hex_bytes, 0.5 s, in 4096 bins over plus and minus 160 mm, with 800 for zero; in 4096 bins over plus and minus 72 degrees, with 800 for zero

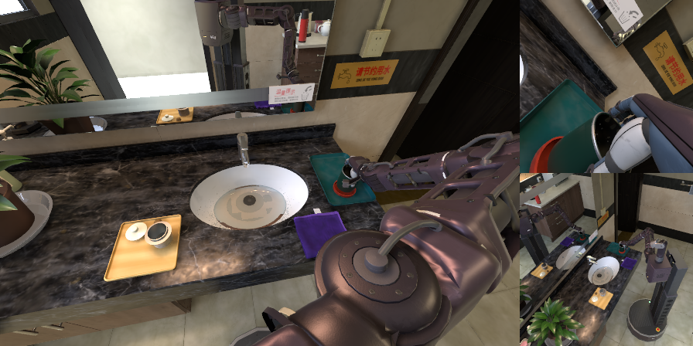R 330 545 515, 13 95 30, -3 -30 95, 70, tips 12 -4 105, 18 77 106, 3 79 106, -11 76 102, -23 74 92. Base. Head -44 46. Camera 639, 0 72 69, 100 0 0

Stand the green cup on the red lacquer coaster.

81C7E88828677EC7EB527800800800800800800800800800800800800800800800800800800800800
